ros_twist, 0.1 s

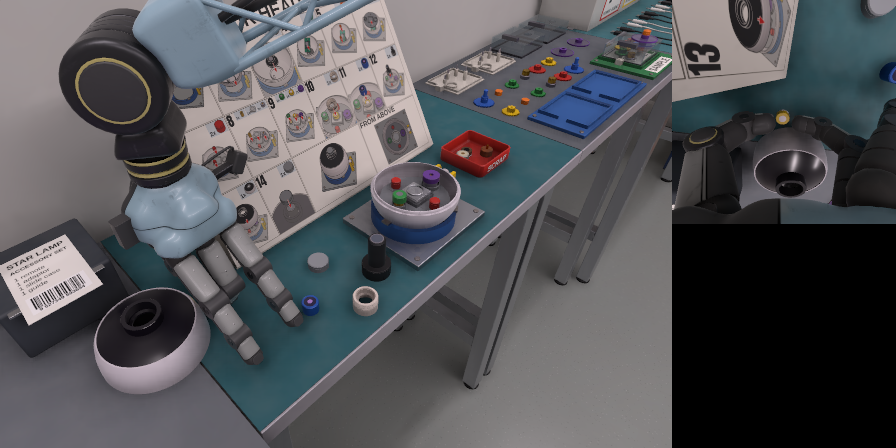R 687 -107 14, 0 -1 -100, -100 3 0, 20, tips 0 -23 158, 30 125 156, 0 20 160, -30 125 157. Camera 313 72 439, 49 -57 -66, -78 -62 -4

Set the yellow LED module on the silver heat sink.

twist: {linear: {x: -0.003, y: 0.002, z: -0.011}, angular: {x: 0.00, y: 0.00, z: 0.00}}
gripper: {position: 0.013}
thumb: {thumb_x: 0.000, thumb_y: 0.030, thumb_z: 0.000}
index: {index_x: 0.000, index_y: 0.000, index_z: 0.000}
middle: {middle_x: 0.000, middle_y: -0.030, middle_z: 0.000}
ring: {ring_x: 0.000, ring_y: 0.000, ring_z: 0.000}
